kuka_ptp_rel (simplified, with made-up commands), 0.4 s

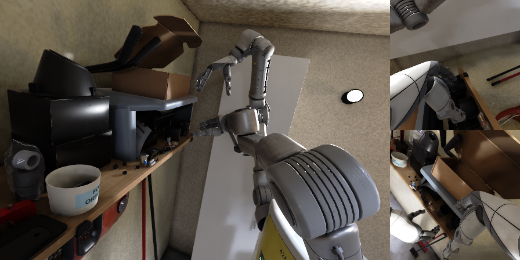R joints 169 73 -98 75 120 -115 39, 369 -321 233, 0 0 -100, 100 0 0, 104, tips 9 -10 133, 25 112 135, 7 113 135, -11 113 131. L joints 146 40 -82 111 77 -32 6, 408 -267 61, 81 -36 -45, 41 91 0, 80, tips 11 -3 134, 25 -98 135, 6 -99 135, -12 -100 131. Torso joints 869. Camera 480 474 275, -7 -96 -27, -99 3 15

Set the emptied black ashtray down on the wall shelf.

END
